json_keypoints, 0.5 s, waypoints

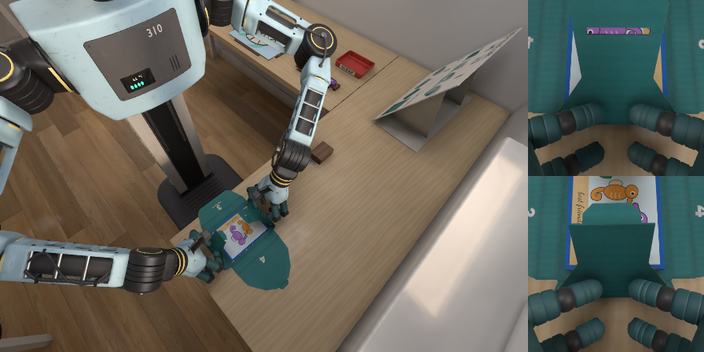R 463 -147 26, 0 47 -88, 100 0 0, 18, tips 19 -18 109, 19 17 109, -19 17 109, -19 -17 109. L 462 36 23, 0 -47 -88, -100 0 0, 18, tips 19 17 109, 19 -17 109, -19 -17 109, -19 17 110. Base. Camera 658 -131 694, -37 33 -87, 66 75 0
{"right": {"points": [462.4, -203.3, 132.2, 443.3, -146.8, 26.3, 481.7, -146.8, 26.3], "thumb": [18.6, -17.6, 109.4], "index": [18.6, 17.0, 109.1], "middle": [-18.6, 17.2, 109.1], "ring": [-18.6, -17.2, 109.3]}, "left": {"points": [461.7, 92.5, 128.2, 442.7, 35.7, 22.5, 480.5, 35.6, 22.5], "thumb": [18.6, 17.2, 109.1], "index": [18.6, -16.8, 109.2], "middle": [-18.6, -17.1, 109.2], "ring": [-18.6, 17.3, 109.6]}, "base": [0.0, 0.0, 0.000]}

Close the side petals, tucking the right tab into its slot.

{"right": {"points": [462.5, -188.9, 126.5, 443.7, -132.3, 20.7, 481.5, -132.3, 20.7], "thumb": [18.6, -17.1, 109.0], "index": [18.6, 17.2, 109.2], "middle": [-18.6, 16.7, 109.3], "ring": [-18.6, -17.4, 108.7]}, "left": {"points": [461.2, 83.8, 115.5, 442.0, 26.9, 9.8, 480.6, 26.8, 9.9], "thumb": [18.6, 17.0, 109.0], "index": [18.6, -17.2, 109.1], "middle": [-18.6, -16.9, 109.0], "ring": [-18.6, 17.6, 109.7]}, "base": [0.1, -0.1, 0.000]}
